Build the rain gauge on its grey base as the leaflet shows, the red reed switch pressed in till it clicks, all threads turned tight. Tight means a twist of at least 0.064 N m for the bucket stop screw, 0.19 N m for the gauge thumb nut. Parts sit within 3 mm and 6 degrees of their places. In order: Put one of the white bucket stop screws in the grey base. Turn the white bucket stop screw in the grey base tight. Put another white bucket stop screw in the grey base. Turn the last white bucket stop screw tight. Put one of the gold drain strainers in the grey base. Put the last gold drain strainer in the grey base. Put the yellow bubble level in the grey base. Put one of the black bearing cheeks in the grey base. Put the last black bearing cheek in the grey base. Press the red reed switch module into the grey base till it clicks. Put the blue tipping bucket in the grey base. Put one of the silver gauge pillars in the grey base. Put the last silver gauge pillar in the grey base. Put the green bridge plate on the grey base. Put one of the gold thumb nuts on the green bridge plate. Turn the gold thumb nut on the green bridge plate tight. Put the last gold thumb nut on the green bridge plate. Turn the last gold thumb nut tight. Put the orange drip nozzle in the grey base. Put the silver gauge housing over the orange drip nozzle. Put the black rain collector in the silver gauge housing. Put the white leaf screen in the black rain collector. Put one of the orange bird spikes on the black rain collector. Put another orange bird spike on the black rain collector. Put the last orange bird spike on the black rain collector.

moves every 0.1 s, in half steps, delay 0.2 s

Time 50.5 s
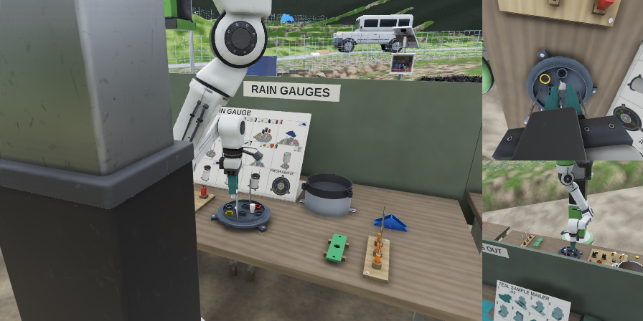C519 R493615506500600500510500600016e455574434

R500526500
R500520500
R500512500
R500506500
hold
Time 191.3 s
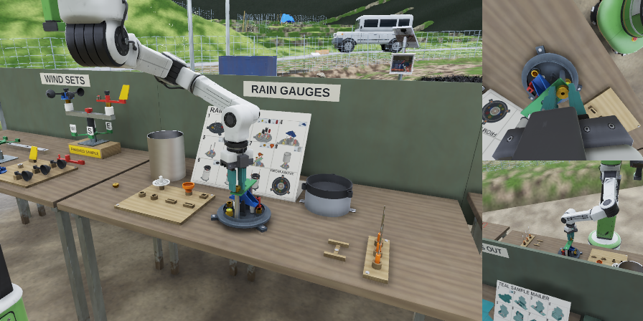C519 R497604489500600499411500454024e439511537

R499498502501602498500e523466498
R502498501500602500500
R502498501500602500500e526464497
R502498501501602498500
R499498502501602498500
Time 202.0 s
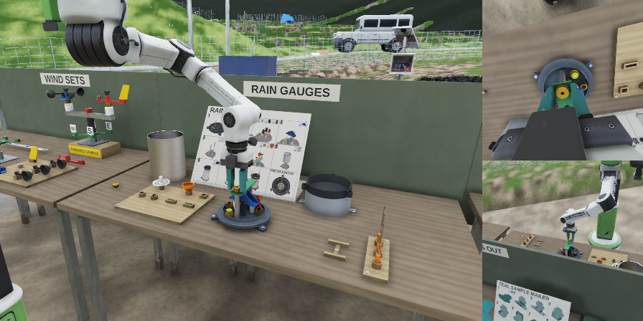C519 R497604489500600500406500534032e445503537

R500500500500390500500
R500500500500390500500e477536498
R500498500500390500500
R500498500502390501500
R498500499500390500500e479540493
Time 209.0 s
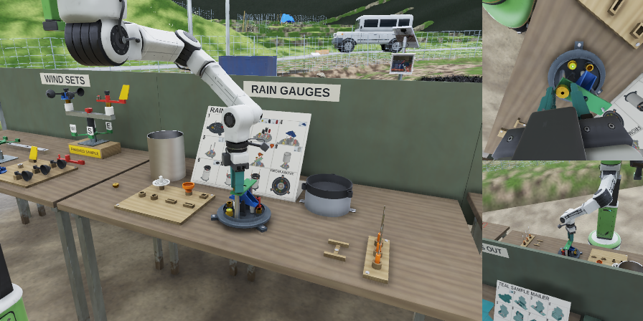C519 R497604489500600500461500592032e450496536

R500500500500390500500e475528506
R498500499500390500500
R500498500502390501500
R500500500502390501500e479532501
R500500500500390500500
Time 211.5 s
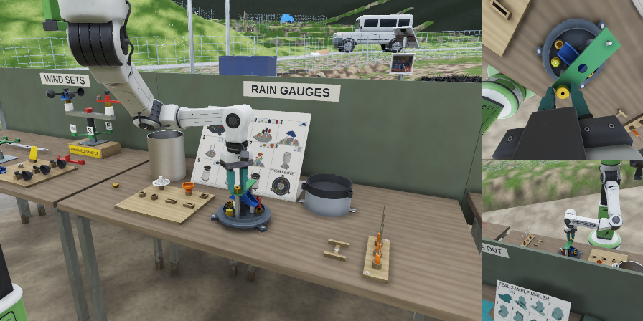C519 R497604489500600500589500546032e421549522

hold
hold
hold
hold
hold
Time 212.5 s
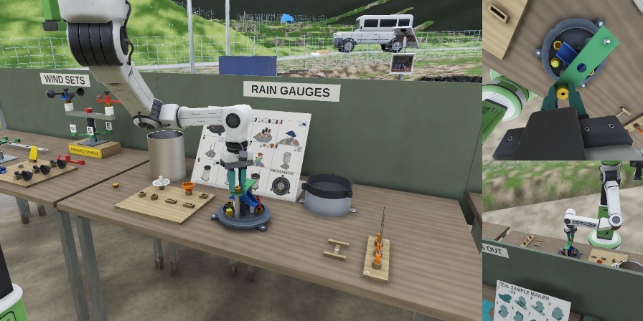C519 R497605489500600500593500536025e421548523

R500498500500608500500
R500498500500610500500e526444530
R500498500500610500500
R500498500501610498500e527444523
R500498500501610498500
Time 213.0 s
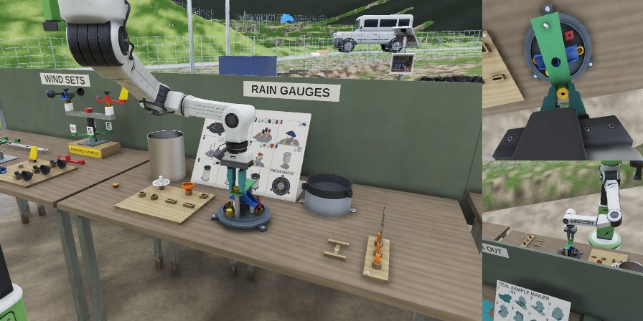C519 R497605489500600499585500447025e426536530

R500498500500610500500
R500498500500610500500e526452514
R500498500501610498500
R499498502501610498500e524454509
R499498502500610500500
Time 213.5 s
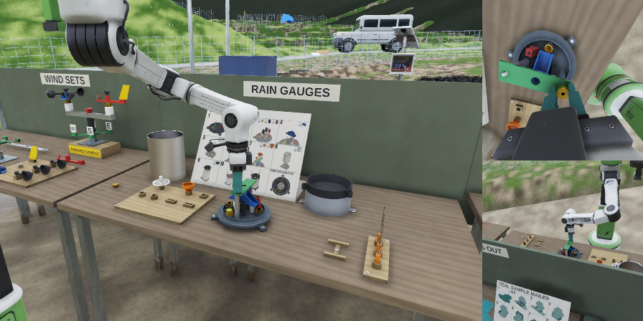C519 R497605489500600499498499400025e433522535

R499498502502608501500e529458505
R499498502502610501500
R499498502500610500500e528458502
R499498502501610498500
R499498502501610498500
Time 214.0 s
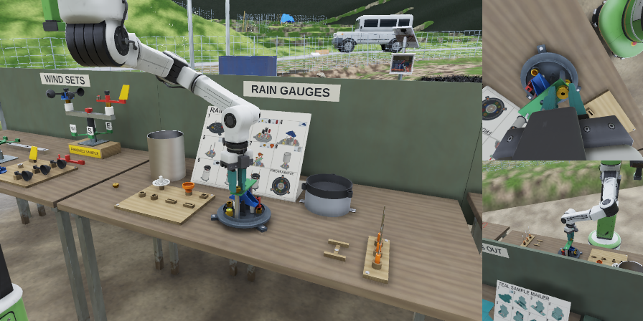C519 R497605489500600500414500450025e439511537

R499498502502610501500e528464497
R499498502502610501500
R501498503501610498500e527462495
R501498503500610500500
R501498503500610500500
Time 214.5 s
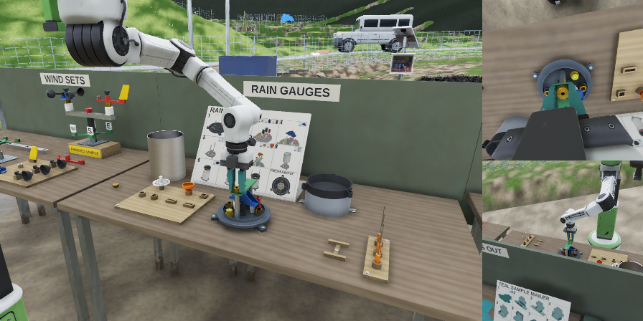C519 R497605489500600500412500547024e446502537

R501498503501610498500e520472494
R501498503501606498500
R502498501501586498500
R502498501500562500500
R502498501500534500500
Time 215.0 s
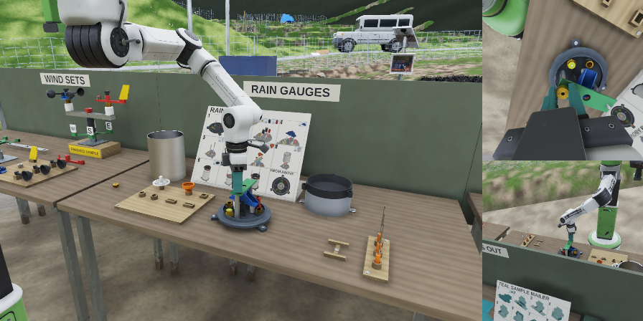C519 R497605489500600500491500600024e452494535

Re505492498
hold
hold
R502498501500500500510
R502498501500500500508
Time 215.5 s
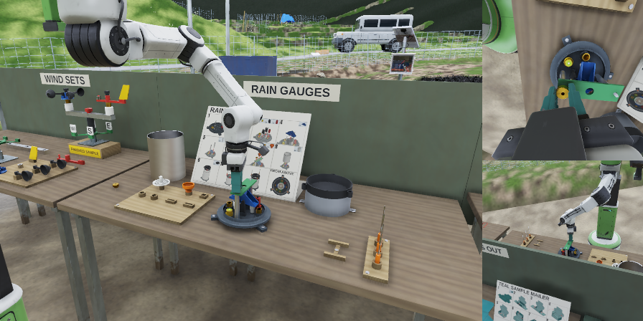C519 R497605489500600500513500599024e454492535

hold
hold
hold
R498500499
R498500499500496500500
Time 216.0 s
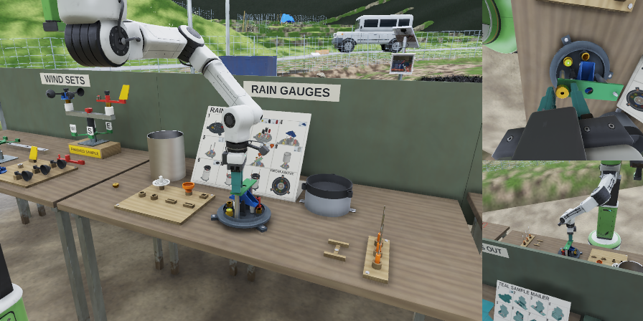C519 R497605489500600500513500599032e454492535

R500500500500476500500
R500500500500454500500
R500500500500426500500
R500498500500402500500e484516506
R501498498500392500500
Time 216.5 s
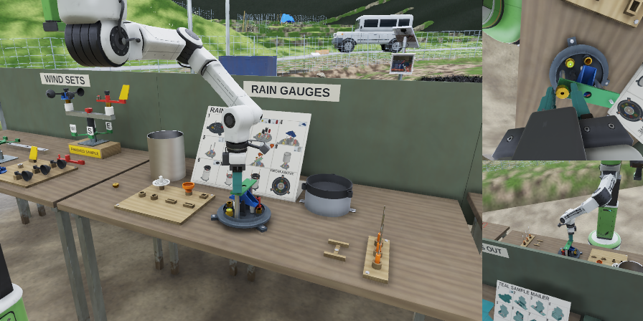C519 R497605489500600500489500599032e453494535

R498500499502390501500
R500500500502390501500
R500500500500392500500e479530503
R500500500500392500500
R500498500500390500500e479526503
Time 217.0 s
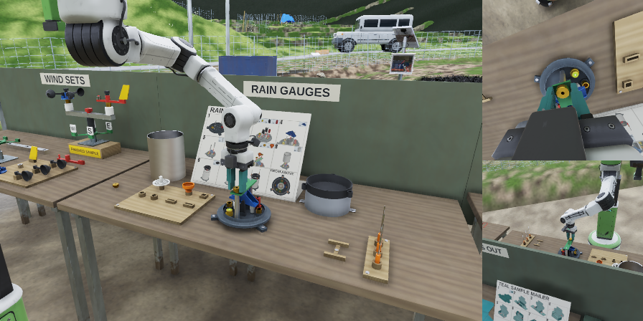C519 R497605489500600500410500544032e447501537

R500500500502390501500
R501500498502390501500
R498500499500390500500
R500500500500392500500e474536499
R500500500500392500500
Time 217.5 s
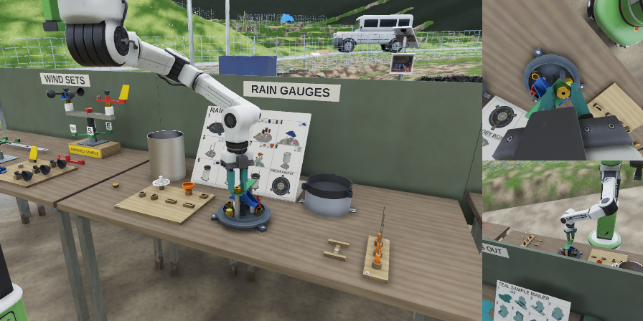C519 R497605489500600500415500447032e441509537

R501500498500390500500e478536494
R498498499500390500500
R500498500502390501500
R500500500502390501500
R501500498500394500500e477544487
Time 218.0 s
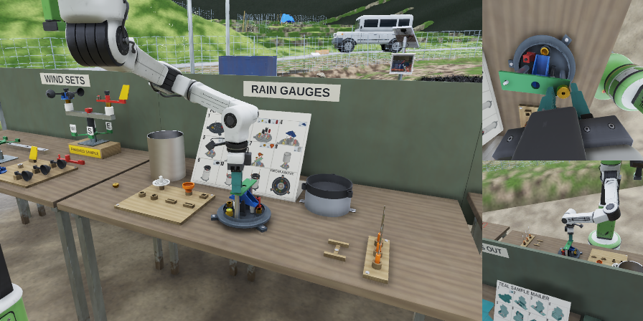C519 R497605489500600500501500400032e434520536

R500500500500414500500
R500500500500440500500
R500500500500468500500
R498498499500488500500
R501498498
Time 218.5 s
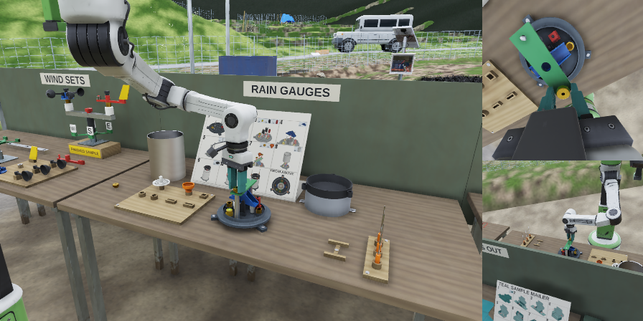C519 R497605489500600500571500429032e428531533

R501500498500502500468
hold
hold
hold
hold
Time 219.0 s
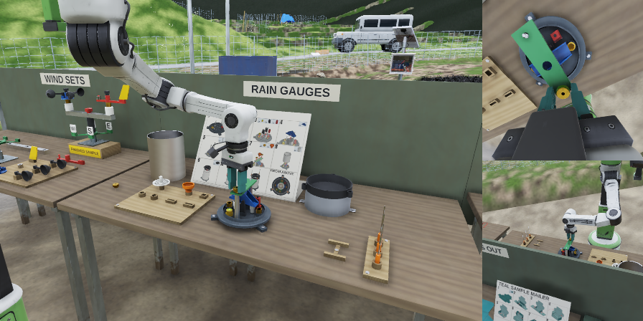C519 R497605489500600500572500430030e428531532

hold
R500498500500504500500
R500498500500522500500
R500498500500546500500e511474510
R500498500500574500500
R500498500500596500500e524454515
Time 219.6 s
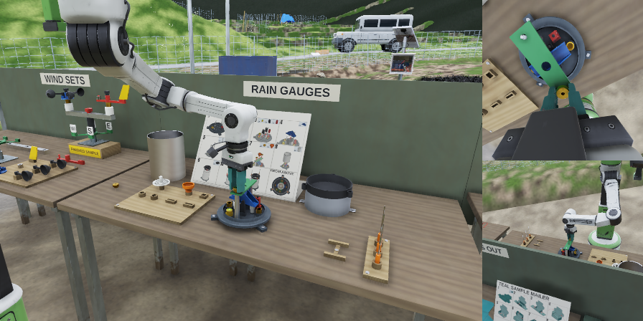C519 R497605489500600500567500426024e428531533

R500498500500606500500
R500498500500608500500e525452512
R499498502500608500500
R499498502500608500500e525456507
R499498502500608500500
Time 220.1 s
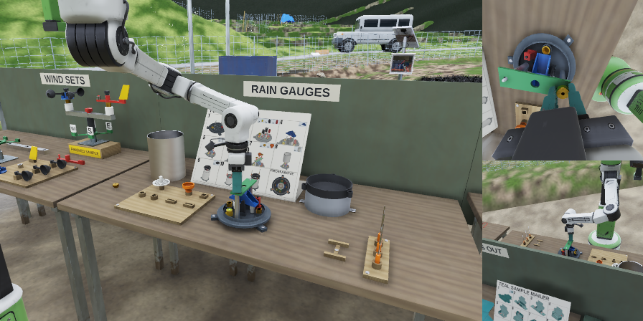C519 R497605489500600500488500401024e434520536

R499498502500608500500e524458505
R499498502500610500500
R499498502500610500500e527462499
R499498502500608500500
R499498502501608498500e526464497
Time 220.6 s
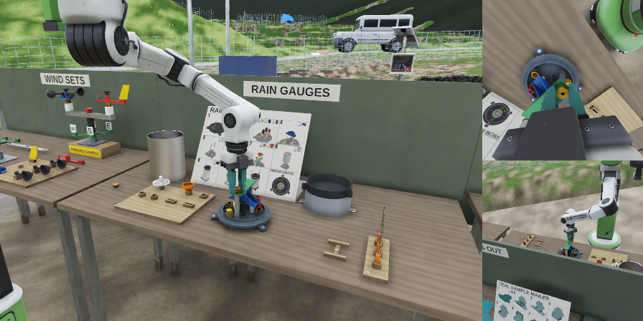C519 R497605489500600500409500458024e441509537

R501498503501608498500
R501498503501608498500
R501498503501608498500e523472493
R501498503501606498500
R501498503500586500500
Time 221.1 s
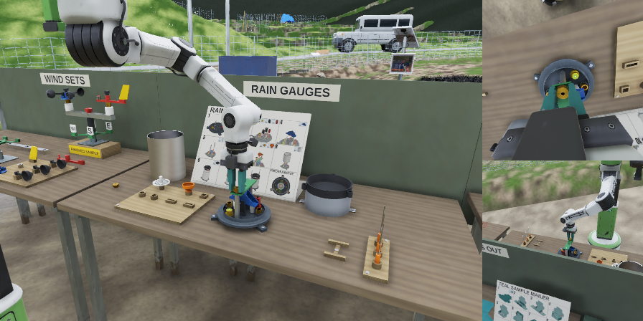C519 R497605489500600499416500554024e447500537

R501498503500564500500e513484495
R501498503501550498500
R502498501501542498500
R502498501500538500500
R502498501500538500500e512488499
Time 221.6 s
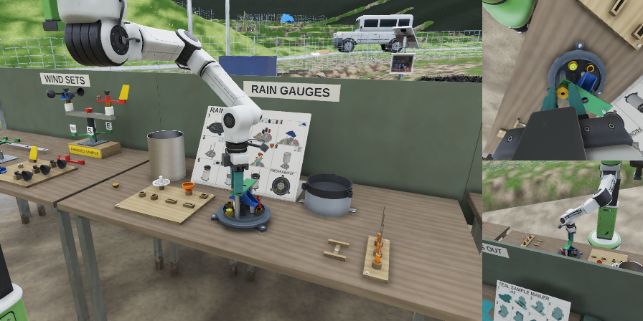C519 R497605489500600500473500596024e452495535

R502498501501540498500
R499498502501538498500
R497498501500524500500
hold
hold
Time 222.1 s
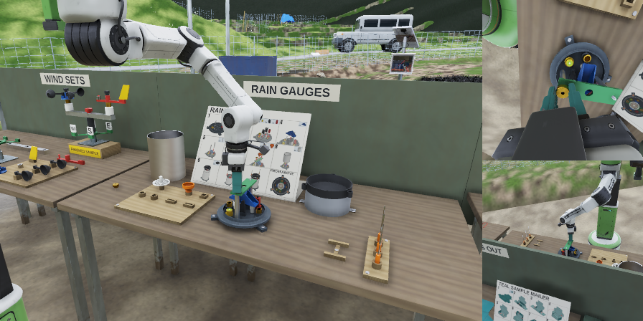C519 R497605489500600500507500600025e453493535

R499500502502510501500
R499500502502518501500
R500500500500514500500
R500498500500506500500
hold
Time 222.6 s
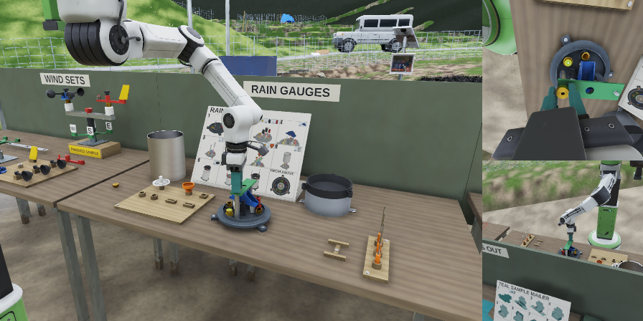C519 R497605489500600500518500598025e454492535

hold
R500498500500510500500
R500498500500518500500
R500500500500514500500
R500500500500506500500
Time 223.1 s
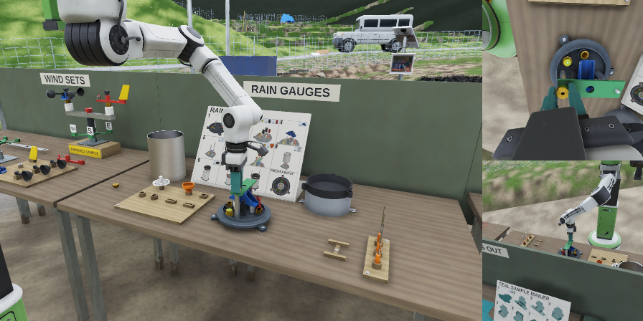C519 R497605489500600500523500597025e454492534

hold
hold
R499500502500512500500
R499500502500520500500
Re508494497
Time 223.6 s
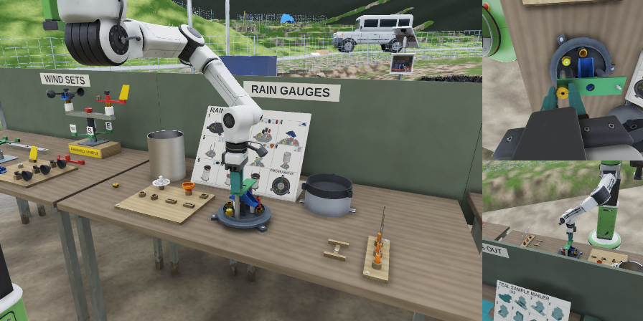C519 R497605489500600500529500596024e454492534

hold
R502500501500504500500
hold
hold
R500500500501502498510
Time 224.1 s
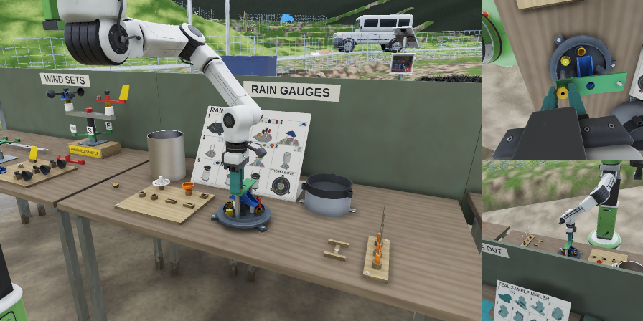C519 R497605489500600500536500593024e455491534

R500500500501502498509
hold
hold
hold
hold
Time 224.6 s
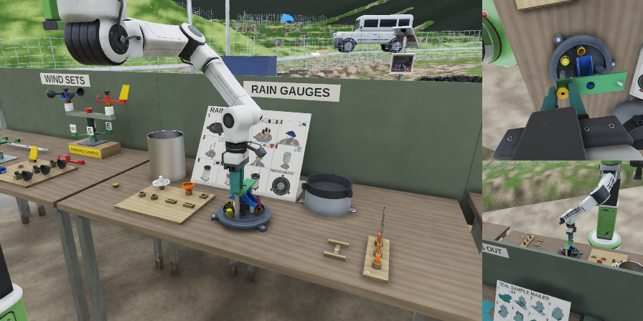C519 R497605489500600500537500593024e455491534

R500496500
R500482500
R499472502
R498478499e480508510
R499492497
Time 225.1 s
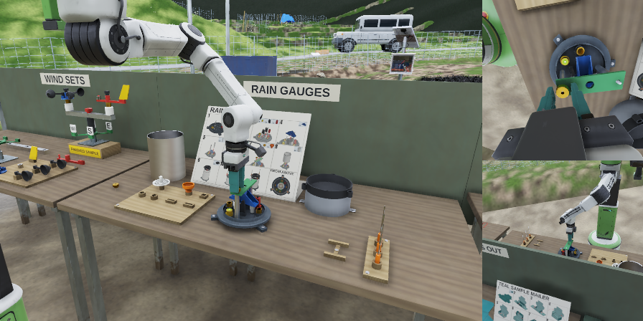C519 R497603489500600500537500593033e455490534

hold
hold
hold
hold
hold
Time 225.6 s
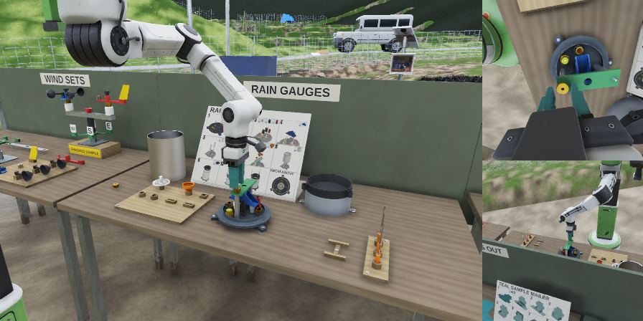C519 R496601489500600500537500593033e452490535

R500498500500498500507
R491490505500492500500
R481480513500482500500
R466486522500468500500
R452500528499458502500
R437512535499446502500
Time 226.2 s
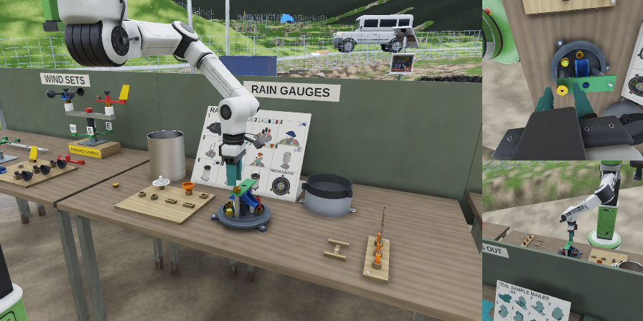C519 R494598491501600500528500596040e449489536

R427516543500434500500e334604524
R419516546500428500500e253700495
R416514552500424500500e263688454
R416514552502422501500e325606440
R415520549502424501500e372546449
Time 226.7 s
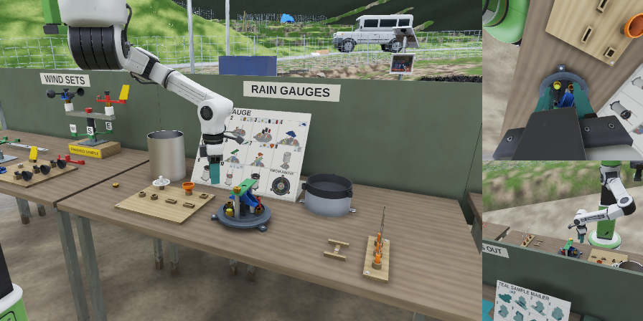C519 R475601501500600499473501596040e414508541

R415516549502426501500e390512456
R415516549502424501500e397510450
R417516550500424500500
R418516548500426500500
R418516548500426500500
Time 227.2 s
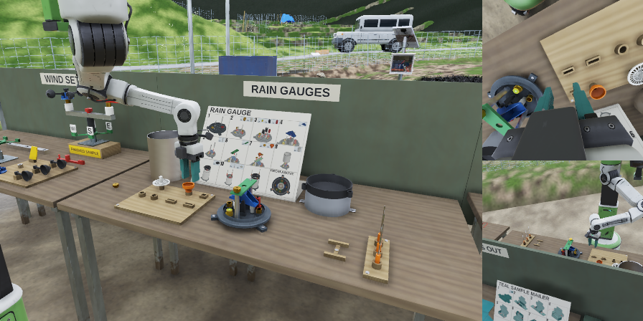C519 R453606515500600500416500554040e376523526

R418516548499426502500
R418516548499426502500
R417516550502426501500
R417516550502426501500
R417516550500426500500
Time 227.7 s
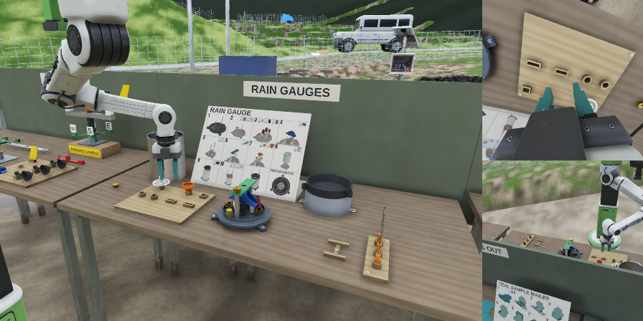C519 R430610528500600499401500487040e356526509

R418516548500426500500
R418516548500426500500
R418516548500426500500
R417516550501426503500
R417516550501428503500
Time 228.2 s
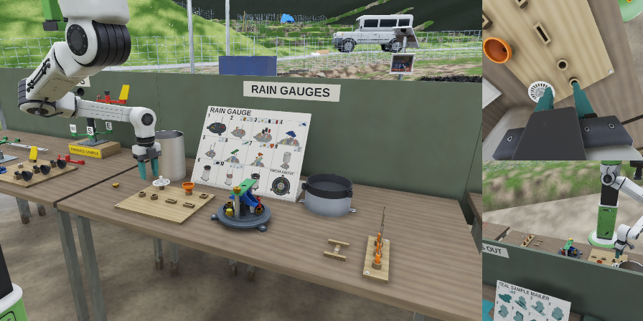C519 R408615541501600500433500426040e346530494

R418516548500428500500
R416516547500426500500
R418516548502426501500
R420514549502428501500
R422514545500430500500
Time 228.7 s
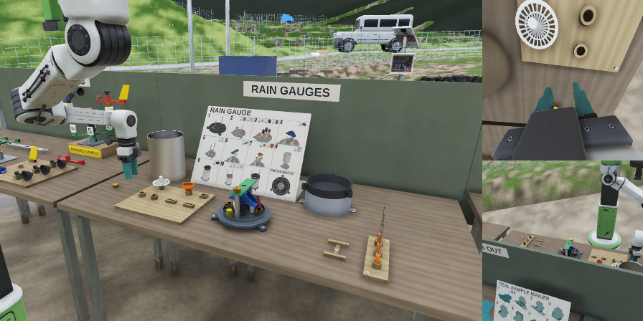C519 R385620554500600499496499400040e345535487

R430514540499438502500
R445512534501448503500
R460514525502462501500
R472518518502474501500
R485524508502486501500
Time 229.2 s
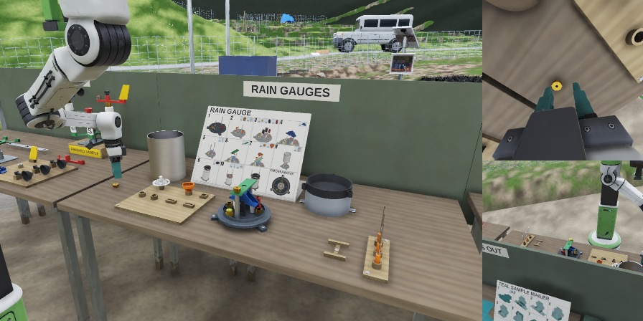C519 R367623565500600500551500414040e348539489

R496524503
R500518500
R500508500
R500502500
Re497494505
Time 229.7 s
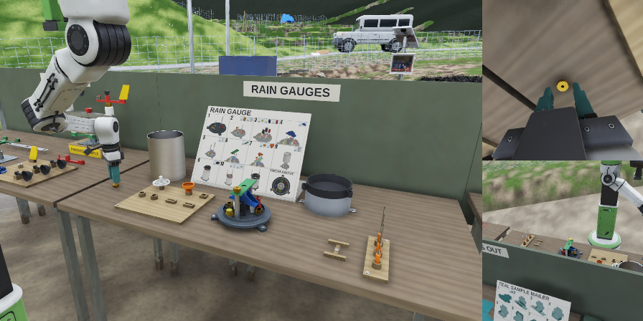C519 R364629567500600500559500419040e351542490

hold
R500500500
R500500500
hold
hold
hold
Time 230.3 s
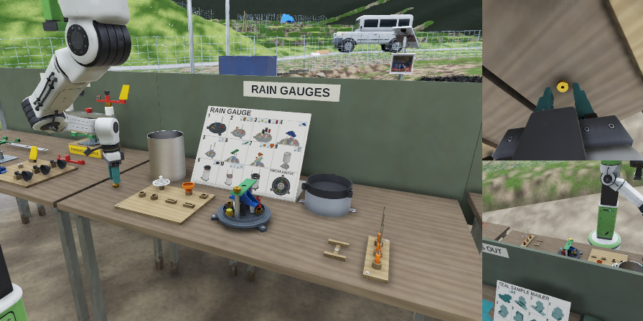C519 R364629567500600500558500419040e351541491

R500512500
R498524499
R498530499
R500526500500500500460
hold
R500504500
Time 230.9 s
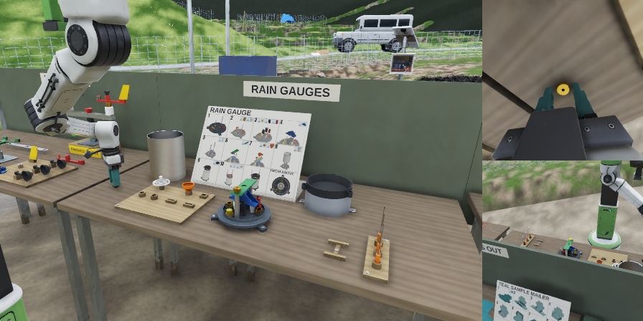C519 R364633567500600500558500419040e352543491

hold
hold
R501498498
hold
hold
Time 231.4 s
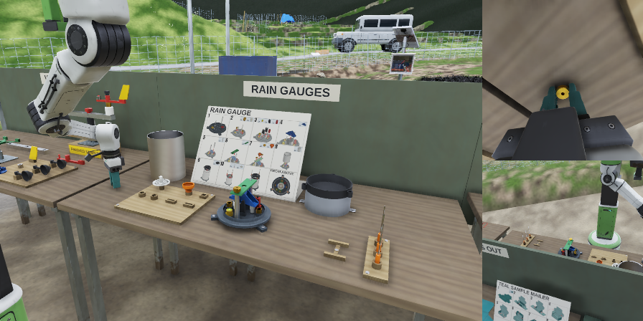C519 R364636567500600500558500419025e353544492

R500496500
R500484500
R503468499
R516452494500496500500
R534446489500490500500
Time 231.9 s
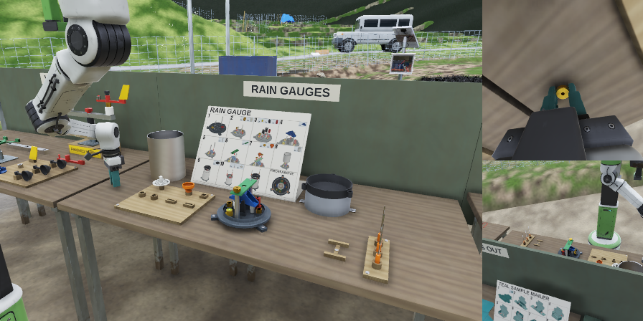C519 R364633567500600500558500419025e353543491

R558456479498480499500e485490489
R582468470498474499500
R602474461498468499500
R614474458500464500500
R618474456500464500500
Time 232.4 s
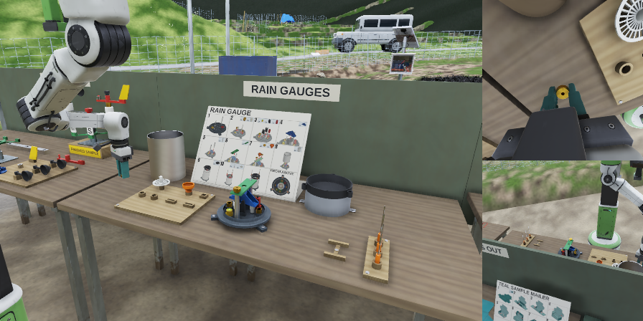C519 R379622562500600500571500429025e349541488

R620476456498464499500e525524507
R620476456498462499500e533526515
R618476456500462500500
R618474456500462500500
R617474457500462500500
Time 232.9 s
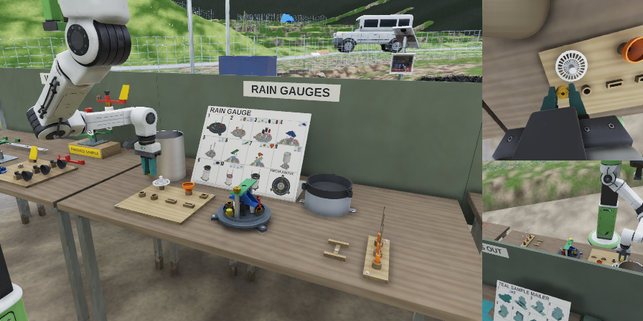C519 R411615550500600500590500457025e355548488

R617476457500464500500
R618476456498464499500e569536528
R618476456500462500500e572526536
R618476456500462500500e566500557
R618474456500462500500e566484571
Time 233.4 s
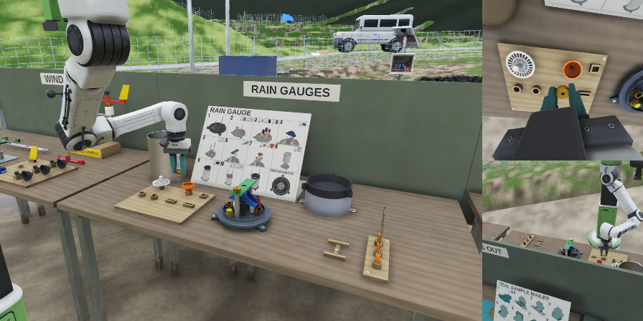C519 R442609538500600500600500490025e370558494

R617474457501462498500e571470579
R617476457501462498500e584476570
R617476457499464497500e596478560
R618476456498464499500e604472557
R614474458500464500500e610476544
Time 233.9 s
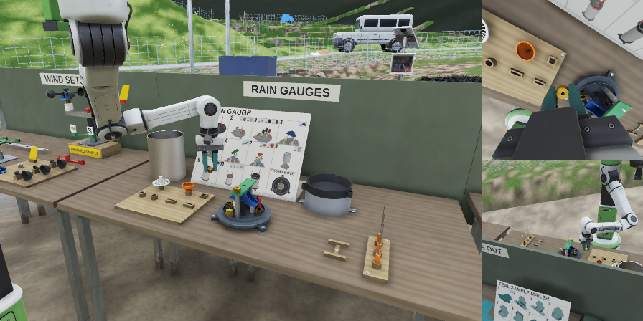C519 R474602526499600500597500525025e391555512

R604478460501466498500e605492520
R591480465501470498500e591490514
R572486474501476498500e569478517
R552494482501484498500e550482510
R529508489500490500500
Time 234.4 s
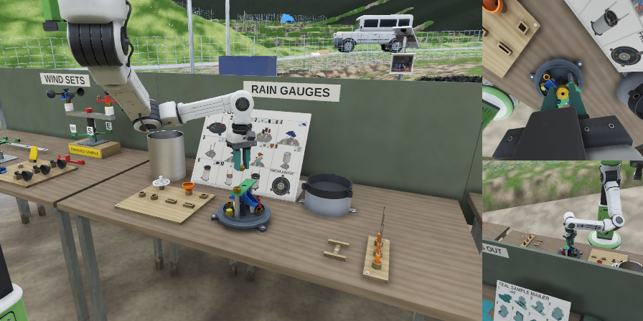C519 R502596516500600500585500553025e419550522

R513520495
R505524498
R500520500
R500512500
hold
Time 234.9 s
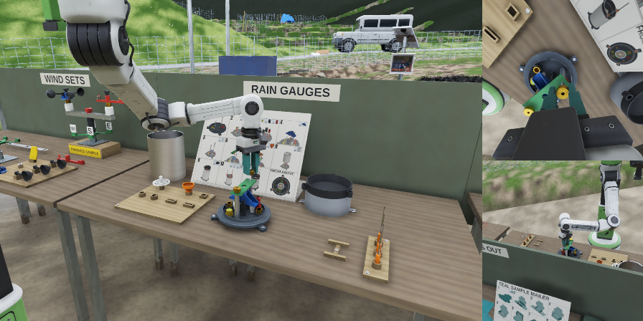C519 R508600514500600500581500558025e426549522

R500502500
hold
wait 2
R498500499
R498504499
R501508498
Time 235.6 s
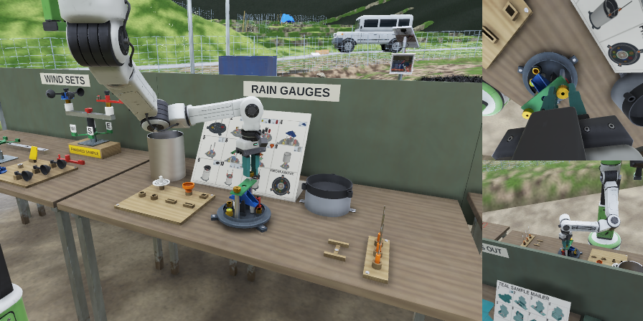C519 R508602514500600500581500558025e426550521

R501508498
R500508500
R497508501
R498508499
hold
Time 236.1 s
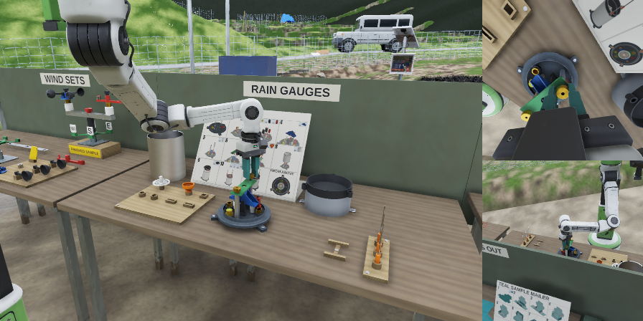C519 R508603514500600500581500558025e426551520

R500500500
hold
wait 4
R500500500500522500500
R500500500500548500500
R500500500500574500500
